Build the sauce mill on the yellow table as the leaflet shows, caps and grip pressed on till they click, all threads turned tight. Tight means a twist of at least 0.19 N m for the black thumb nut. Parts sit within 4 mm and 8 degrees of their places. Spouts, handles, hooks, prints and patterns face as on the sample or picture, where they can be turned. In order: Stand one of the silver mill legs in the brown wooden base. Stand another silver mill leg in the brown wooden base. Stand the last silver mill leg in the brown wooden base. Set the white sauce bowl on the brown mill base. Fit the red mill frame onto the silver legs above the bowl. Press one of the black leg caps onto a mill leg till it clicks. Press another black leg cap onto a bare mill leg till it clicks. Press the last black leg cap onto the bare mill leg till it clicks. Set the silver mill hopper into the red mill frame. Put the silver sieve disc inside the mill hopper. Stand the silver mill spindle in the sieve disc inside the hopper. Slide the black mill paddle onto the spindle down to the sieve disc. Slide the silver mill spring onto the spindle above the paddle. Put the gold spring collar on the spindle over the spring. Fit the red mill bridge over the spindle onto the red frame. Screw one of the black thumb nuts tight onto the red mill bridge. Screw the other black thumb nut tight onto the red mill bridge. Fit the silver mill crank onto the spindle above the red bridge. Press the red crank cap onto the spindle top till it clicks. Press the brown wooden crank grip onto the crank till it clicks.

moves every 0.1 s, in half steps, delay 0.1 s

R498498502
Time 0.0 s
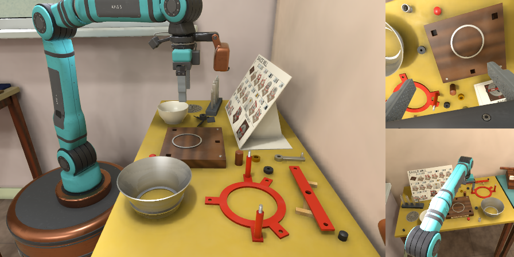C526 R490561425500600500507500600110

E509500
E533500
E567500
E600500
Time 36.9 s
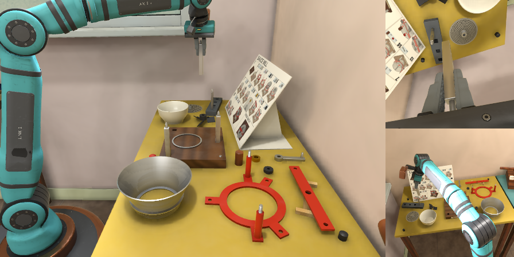C526 R499552507505593538401500513014

R425580362498492500500
R425580363498492500500
R425580363498492500500
R426578366498492500500
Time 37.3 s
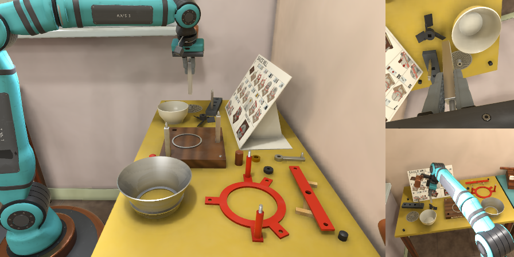C526 R489564488503593538400500509014

R430576373498492500500
R442562392500492500500
R454548417
R471528448
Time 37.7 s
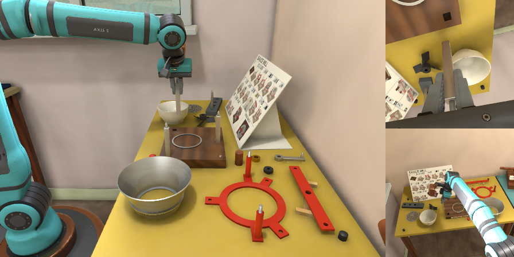C526 R479576468502593538400500505014

hold
hold
hold
hold
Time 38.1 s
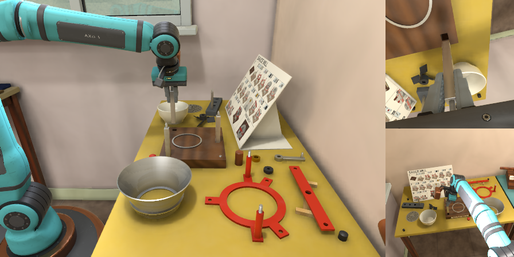C526 R477579463501593538400500504014

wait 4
R500520500500498498500
R500542502
R500552502
R498544500
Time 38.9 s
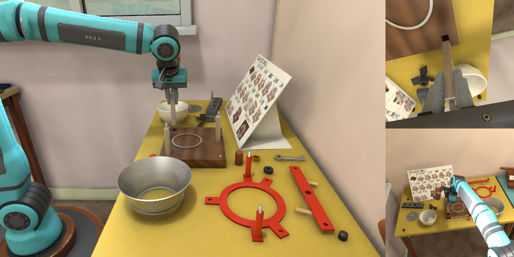C526 R477584464501593538400500503014

R498526500
hold
hold
hold
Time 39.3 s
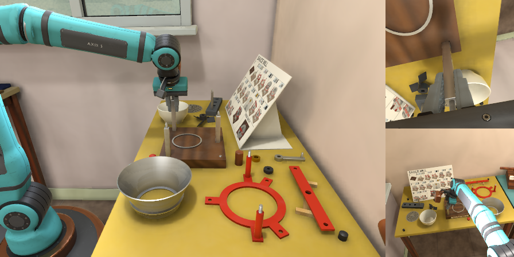C526 R477588464501593537400500503014

hold
R498516500
R498532500
R498544500
R498546502
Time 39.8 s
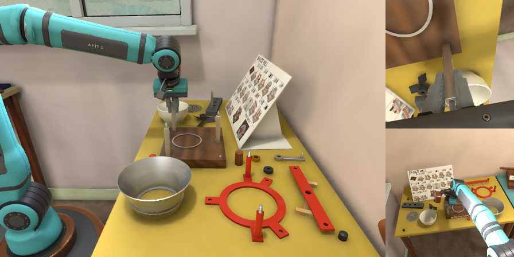C526 R477590464501593538400500503014

R498534502
R498520502
hold
hold
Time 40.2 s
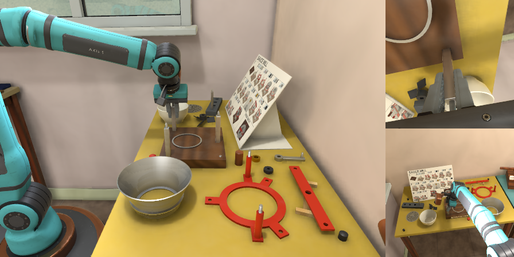C526 R477594464501593538400500503014

R498512500
R498506500
R498502500
R498500500
hold
hold
R498500500500500500513
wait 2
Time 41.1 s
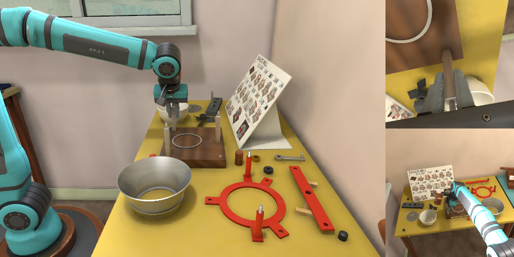C526 R477594464501593538400500503027

hold
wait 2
R498472498
R498442500
R498400502500502500500
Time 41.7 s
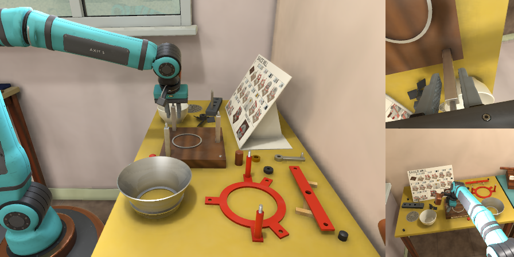C526 R477592464501593538400500503027

R498378508498506502500
R504398534490526514500
R510438564480548524500
R517492590473566533500
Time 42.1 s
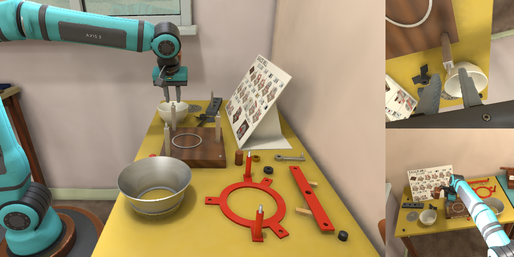C526 R478575468500594533401495514027

R519530601469574534500
R518554601469576529500
R516560596469574526500
R512552581474562519500
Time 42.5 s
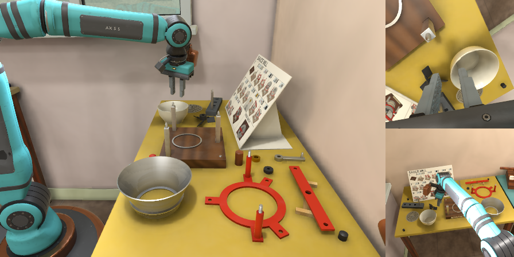C526 R481580482494598520415485550027

R508542561480548513500
R504524537488530507500
hold
hold
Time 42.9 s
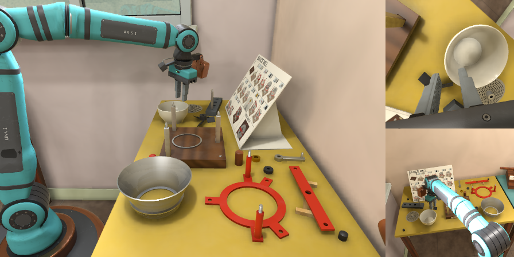C526 R483587492490599510432486571027

hold
R497498500
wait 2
R500518497
R501542496
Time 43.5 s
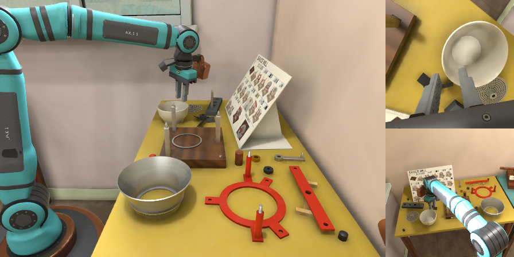C526 R483588492490599510432486572027

R503568497
R500580500499500499500
R499574501
R496558502
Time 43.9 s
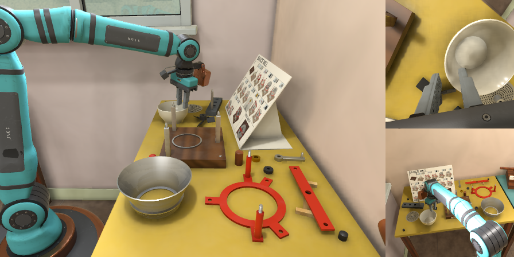C526 R484600492490599510432486572027

R496534502
hold
R497504500
hold
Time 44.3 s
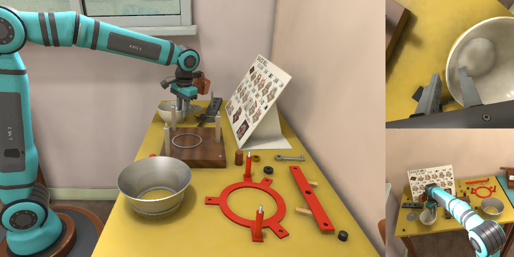C526 R483604492490599510432487572027

R497498500500500500473
hold
hold
hold
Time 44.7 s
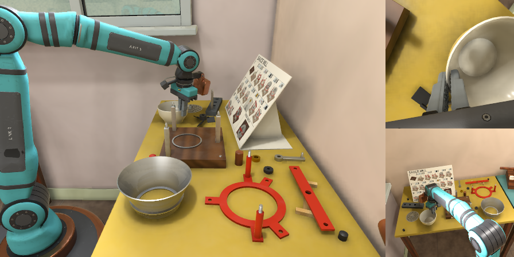C526 R483604492490599510432486572005

hold
hold
R499474499
R499444499
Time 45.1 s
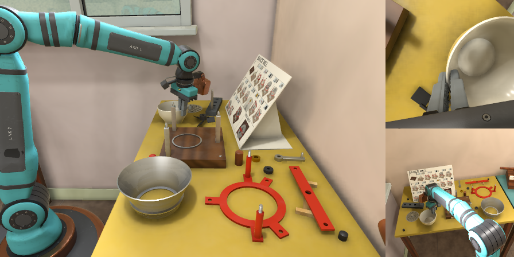C526 R483603492490599509432486572005

R498400496
R498368490
R505352469
R512352443
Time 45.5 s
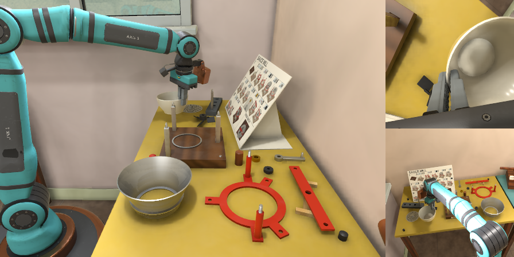C526 R484583490491599509432487572005

R518366413
R524382389
R527400372501502501500
R532416360
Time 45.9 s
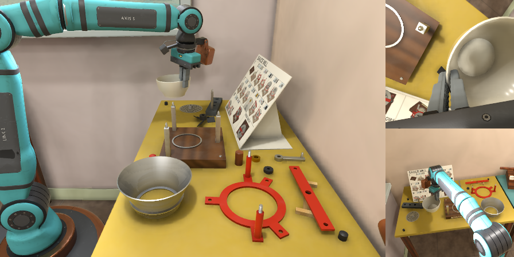C526 R488567475491599510432486572005

R534438352
R535458344
R536486340
R536512343
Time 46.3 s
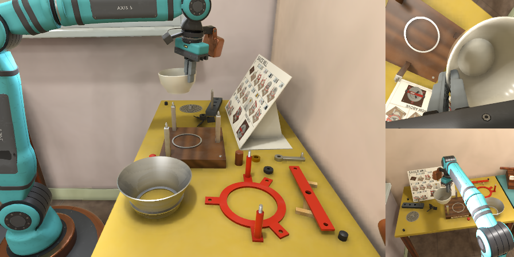C526 R494559451490599510433486573005

R531554360
R525592384
R517622420
R508634453
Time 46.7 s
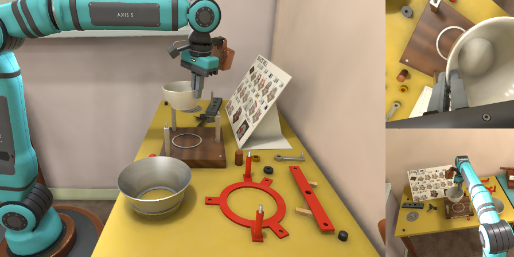C526 R499573430490599510433486573005

R502622477501498501500
R498596490
R497558497
hold
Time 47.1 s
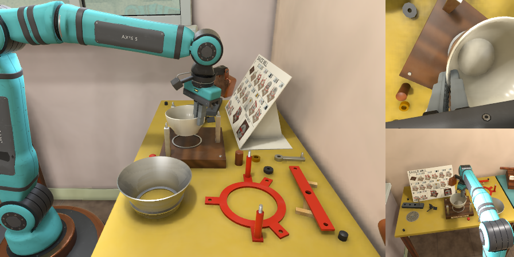C526 R499589428490599510433486572005

hold
R497500500
hold
hold
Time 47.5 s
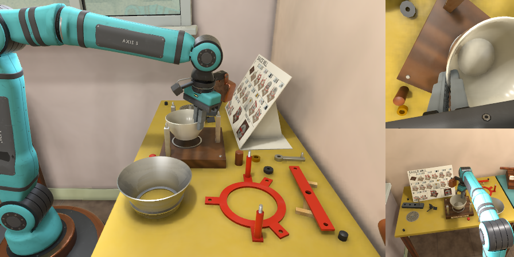C526 R499589429490599510432485572005

hold
R499514499
R500530500
R500538500
R499532501500500503500
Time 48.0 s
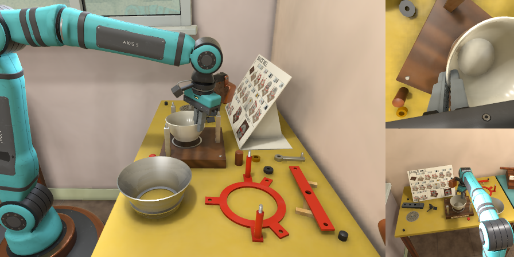C526 R499593428490599510433485572005

R497518500
hold
hold
hold
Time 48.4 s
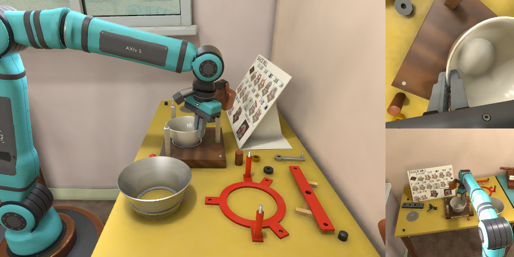C526 R499596429488599511433484572005

hold
R497500500499500499511
hold
hold
hold
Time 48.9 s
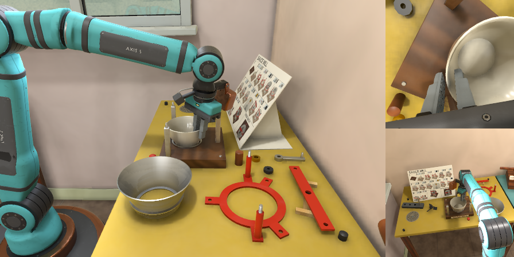C526 R499597429489599511433484572016

hold
hold
R501472496
R504448490499502499500
R510420474499506499500
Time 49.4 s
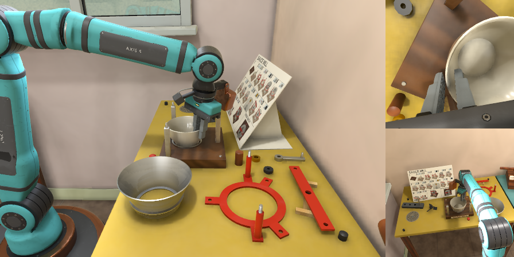C526 R500594428489599510433485573016

R517410453499512499519
R528430415496522499500
R539462383493532499500
R546490359491540498500
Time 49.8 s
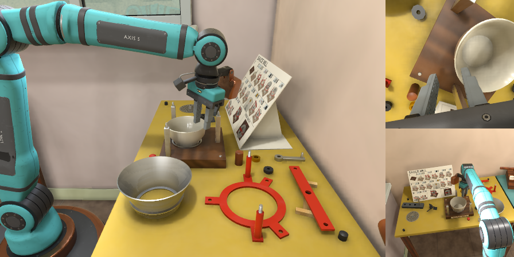C526 R504582417491599510441487579035

R550504350491544498500
R549508346489544498500
R548510343490544497500
R550512344490544497500
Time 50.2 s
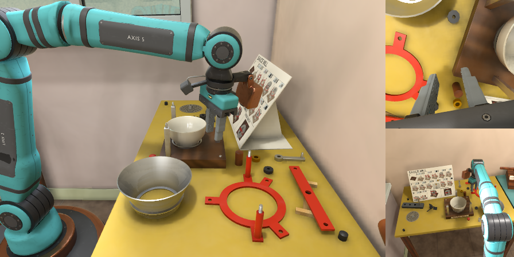C526 R511583396493599507459490591035

R550512343491544496500
R550512342491544497500
R550512344491544495500
R548510349491544494500
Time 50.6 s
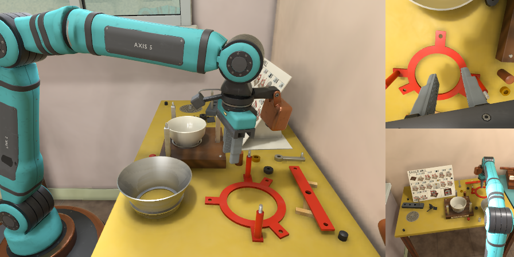C526 R521586368496600504485496599035

R545510357493542495500
R538508381492534495500
R529506409494526496500
R517502444
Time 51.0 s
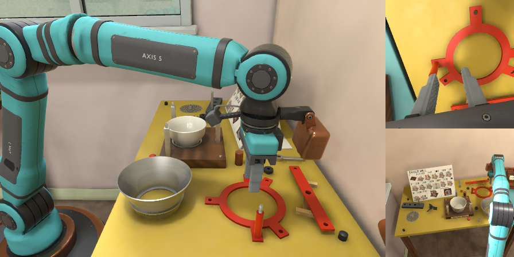C526 R527587350499600501504499600035

R506500472498508498500
hold
hold
hold
